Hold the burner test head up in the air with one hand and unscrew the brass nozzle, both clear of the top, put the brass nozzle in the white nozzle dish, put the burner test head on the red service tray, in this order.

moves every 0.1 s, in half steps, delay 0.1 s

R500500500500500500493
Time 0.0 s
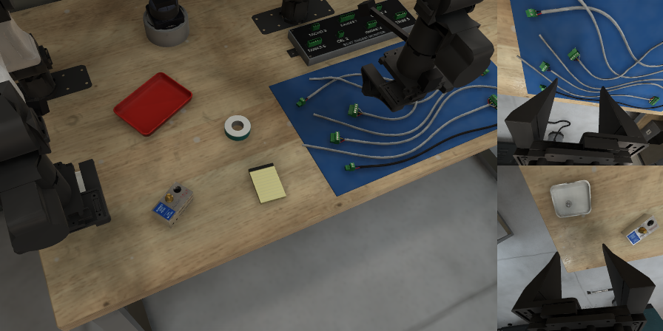C560 R438658330499600503591499542075 L572660393499600502591501542075

R514502501500510500500
R534504507500526500500
R564506509498544500500
R593510512498558502500
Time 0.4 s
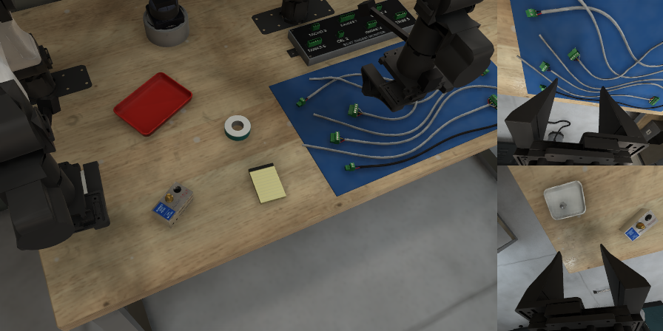C560 R442659331500600503595500531068 L572660393499600502591501542075

R609516513498568502500
R611524513498574502500
R603534514498572500500
R595548512498570500500
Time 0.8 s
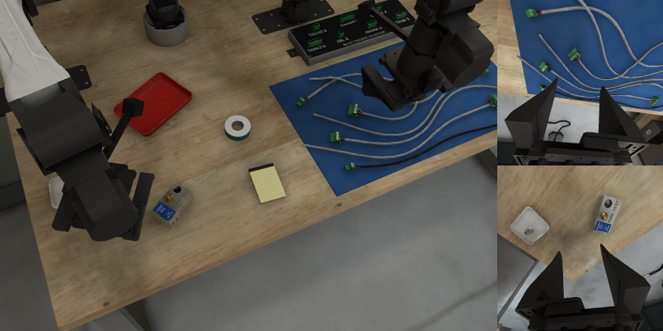C560 R462662335500600502599500484068 L572660393499600502591501542075

R573554511498560500500
R540556510500546502500
R516544507502528504500
R506526506
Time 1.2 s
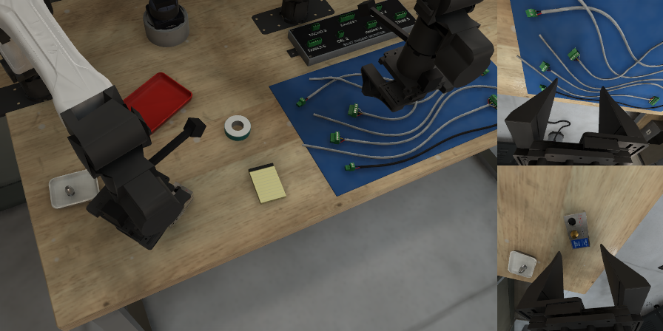C560 R474670336501600500586499449068 L572660393499600502591501542075

R502512502500504502500
hold
R500510504
R500516506500498502500
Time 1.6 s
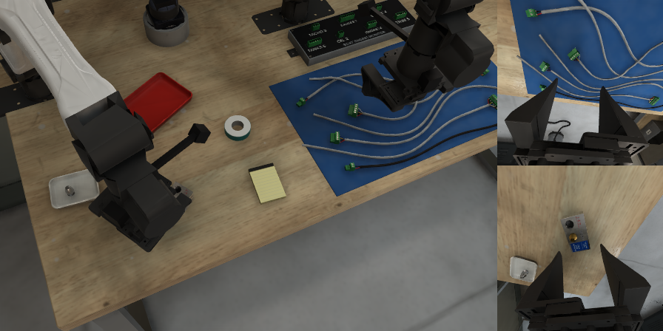C560 R475672336501600500584499446068 L572660393499600502591501542075

R498528508
R496542508498496504500
R496552506496496504500
R500550504496496504500
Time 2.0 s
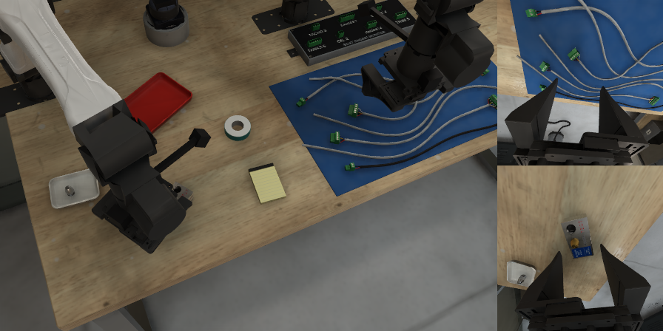C560 R474677337499600499585500447068 L572660393499600502591501542075

R500542504498496502500
R500530502
R498522504
R498516506
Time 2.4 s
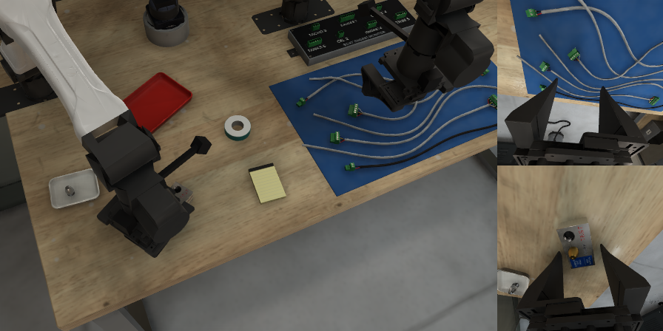C560 R475683337499600497586499448068 L572660393499600502591501542075

hold
R496514504502498504460 L500500500500500500495
R498512504502498504460
R498510504502498502460
